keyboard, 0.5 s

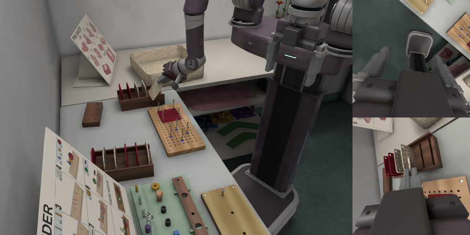R -63 577 1100, -62 63 46, 77 58 25, 4. L 275 298 613, 0 100 0, -68 0 73, 94. Base. Camera 718, 0 58 82, 100 -1 0

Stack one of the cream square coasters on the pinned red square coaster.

R> d28 f12 s34 k6 e1 j19 x4
